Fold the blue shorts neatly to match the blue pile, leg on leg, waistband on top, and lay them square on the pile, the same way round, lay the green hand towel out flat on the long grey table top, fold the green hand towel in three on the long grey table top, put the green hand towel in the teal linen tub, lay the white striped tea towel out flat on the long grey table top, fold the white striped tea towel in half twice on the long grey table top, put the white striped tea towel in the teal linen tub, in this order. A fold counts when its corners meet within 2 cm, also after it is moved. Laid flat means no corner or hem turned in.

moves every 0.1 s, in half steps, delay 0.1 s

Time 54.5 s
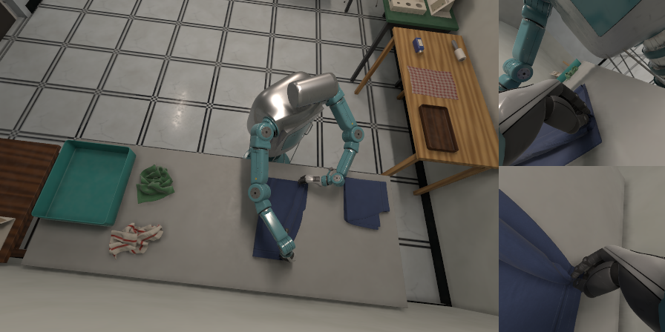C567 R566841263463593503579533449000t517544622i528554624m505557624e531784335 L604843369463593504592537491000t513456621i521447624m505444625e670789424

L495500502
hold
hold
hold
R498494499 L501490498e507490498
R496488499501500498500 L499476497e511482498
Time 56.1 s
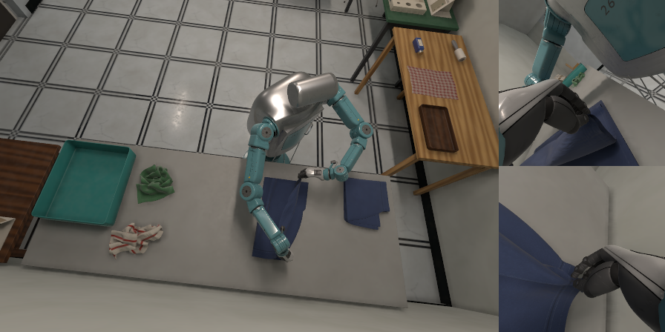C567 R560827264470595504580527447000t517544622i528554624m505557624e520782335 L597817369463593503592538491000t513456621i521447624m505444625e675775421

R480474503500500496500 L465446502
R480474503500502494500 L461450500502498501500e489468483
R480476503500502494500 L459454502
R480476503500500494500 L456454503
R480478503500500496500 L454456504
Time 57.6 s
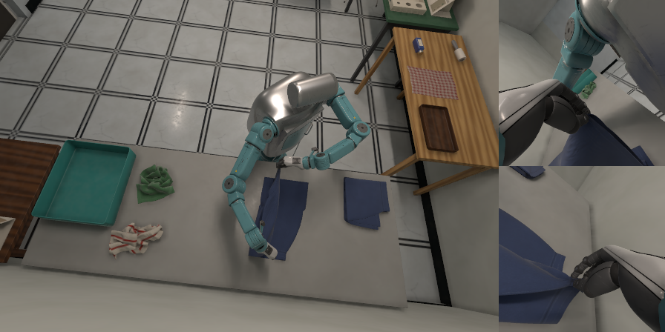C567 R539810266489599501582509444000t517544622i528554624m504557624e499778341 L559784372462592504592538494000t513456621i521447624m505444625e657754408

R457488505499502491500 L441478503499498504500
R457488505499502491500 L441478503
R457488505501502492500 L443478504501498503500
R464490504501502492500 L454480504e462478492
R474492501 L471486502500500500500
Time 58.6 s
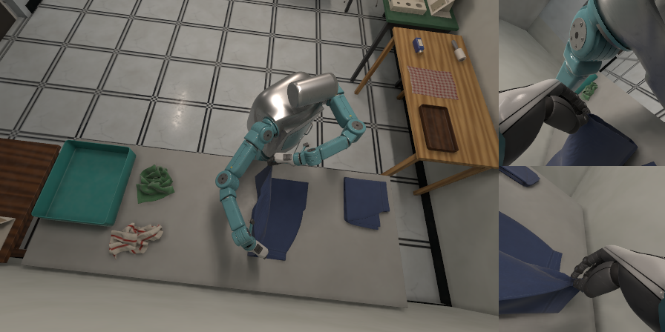C567 R530807267498600501581502442000t517544622i528554624m504557624e490774344 L548778372466594503594534494000t513456621i521447624m505444625e647747405

R529514496500498504500 L525538501499500491500
R520510497500498504500 L513538501
R515508499 L506530502e503506499
L502516501e502500501
Le500498500
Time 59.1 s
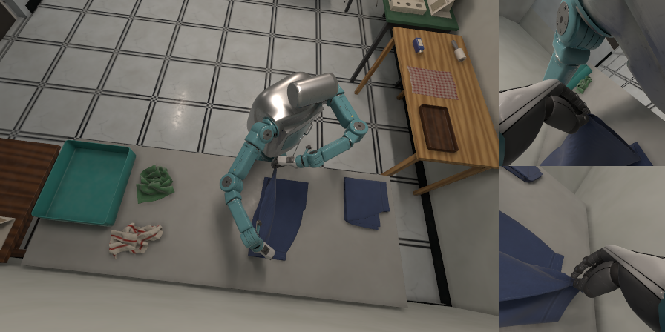C567 R538810266493600501582506443000t517544622i528554624m504557624e496777342 L555786372472596503596528494000t513456621i521447624m505444625e651748406

L500500500
hold
hold
hold
R500500500
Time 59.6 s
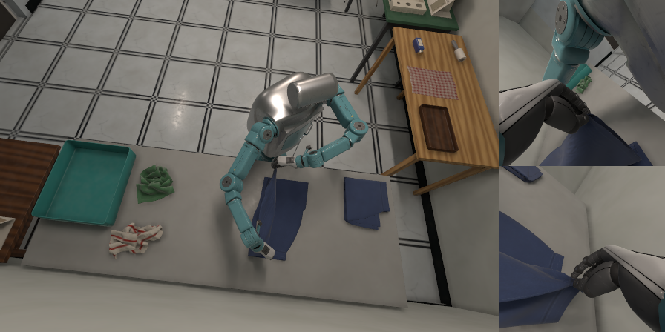C567 R538810266493600501582506443000t517544622i528554624m504557624e496777342 L555787372472596502596528494000t513456621i521447624m505444625e651748406

hold
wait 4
R504502501 L508502501
R506502500501498503500 L517504500
R511504500 L526506499
R513506499500500504500 L533508498
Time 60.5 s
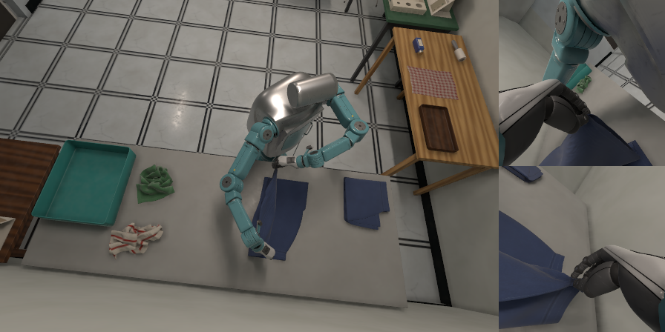C567 R538811266493600501582507443000t517544622i528554624m504557624e496777342 L557787372472596502596528494000t513456621i521447624m505444625e652749407

R515508499500500504500 L537512497
R518506498499498504500 L541514498501500503500
R518508498499498504500 L543516499
R518508498500498504500 L541516498
R517508500 L542516497500502500500
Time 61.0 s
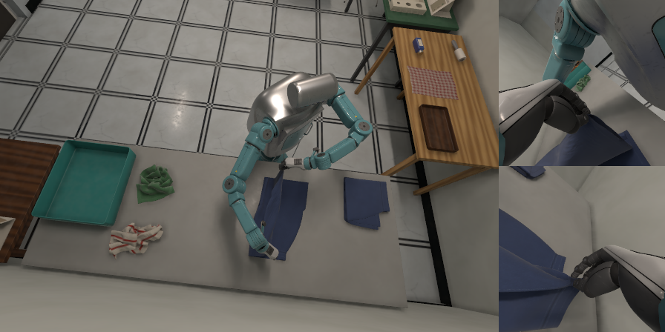C567 R542812266489599501582510444000t517544622i528554624m504557624e499778340 L567791372471596503595530495000t513456621i521447624m505444625e660753409

R517510500500500504500 L542518497
R517512500500500504500 L539520498501500503500
R516510497500498504500 L539520498e524514516
R516510497500498504500 L540522496e522512515
R515510499 L537522497500502500500e520516514
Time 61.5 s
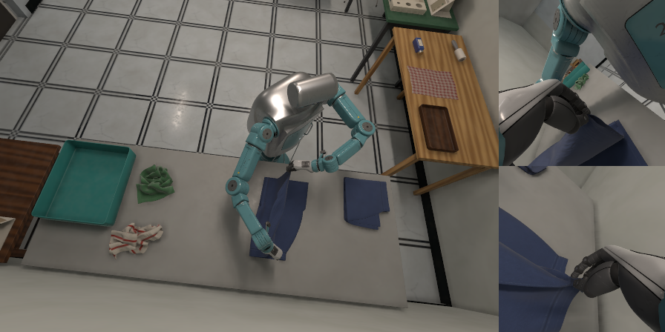C567 R546815266486599502582513445000t517544622i528554624m504557624e503779339 L576795371469595503595531494000t513456621i521447624m505444625e667758413

R513510499501500503500 L537526497e520520514
R514508497500500504500 L537524497499500502500e518520513
R516510497500498504500 L537526497499500502500e518520515
R515512499500498504500 L536526496e514520514
R513512499 L533530498500502500500e511520511
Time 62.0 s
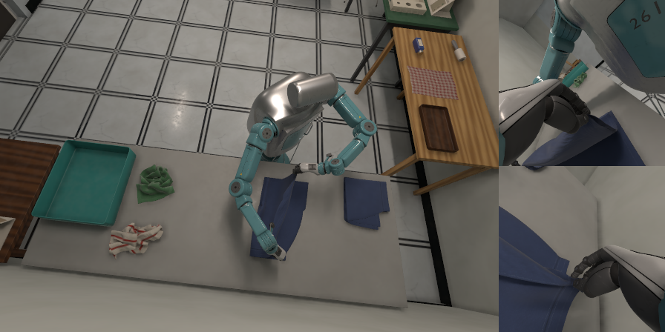C567 R550817265482598502582516446000t517544622i528554624m504557624e507780337 L586801370468595503595532493000t513456621i521447624m505444625e672763417

R513512499500500504500 L533530498e511520511
R516512497 L533532498501500503500e512522513
R516512497500500504500 L531530497
R515516499500498504500 L529534498499502502500
R515516499500498504500 L529534498
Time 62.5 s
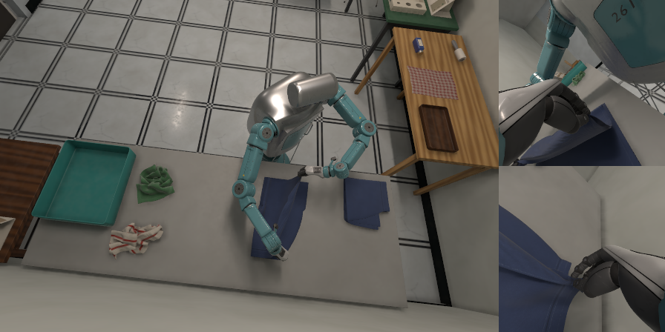C567 R554821265478598502582520446000t517544622i528554624m504557624e512781336 L596810369467594504594534493000t513456621i521447624m505444625e675769420

R516516497500500504500 L527536497
R516518497500500504500 L525536497499500502500
R516520497500498506500 L524538498
R516522497500498506500 L522540498499502502500
R516522497500498504500 L520540499501502503500e496518505
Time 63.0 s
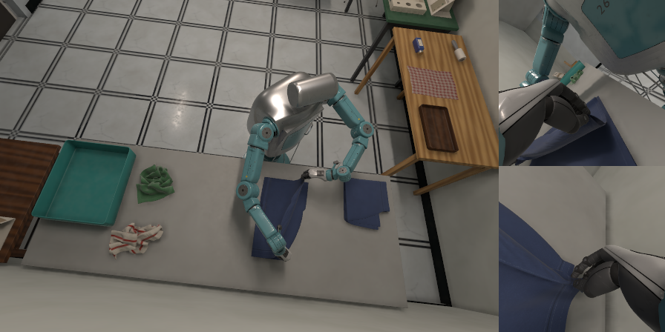C567 R558826264474596503582524447000t517544622i528554624m504557624e517782335 L603820369465594503593535492000t513456621i521447624m505444625e676775423

R516524497500500504500 L518540498e496518505
R514524497500500506500 L520540499499500502500e496520505
R513528499502498507500 L520542499e494522504
R513530499502498507500 L518540498499500502500e492522503
R513532499502498507500 L515540499501500503500e490524503
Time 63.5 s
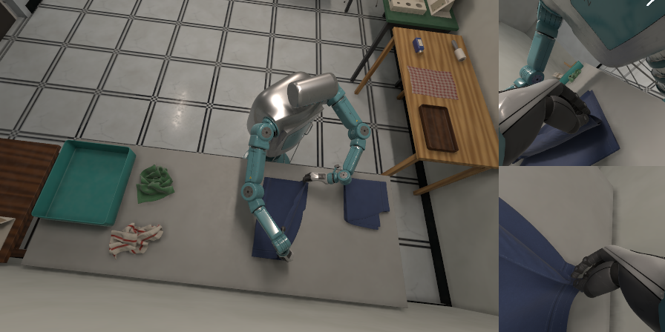C567 R562832264469595503581528448000t517544622i528554624m504557624e523783335 L607829368463593504592537491000t513456621i521447624m505444625e675781424

R511532498500498506500 L513538499501500503500e489522502
R511532500500498506500 L511536498500500504500e489520500
R507528498 L509528499
R505520498501500503500 L506522500
R503510499501500503500
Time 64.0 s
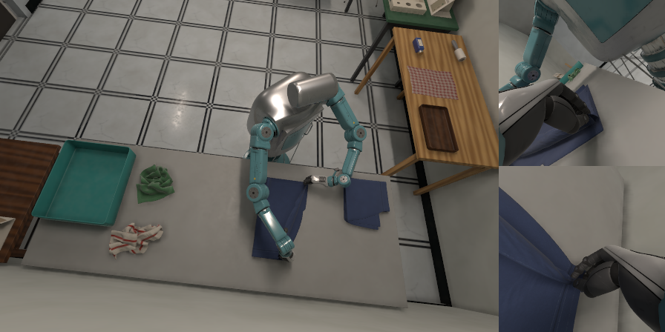C567 R565841263463593503580533450000t517544622i528554624m504557624e529785335 L611840368460592504591540491000t513456621i521447624m505444625e672787424

hold
hold
hold
hold
Rt502520491i492487495m501493497 Lt505483493i498514494m499509496
Rt501515494i492490496m500495498 Lt504488496i499511496m499508497
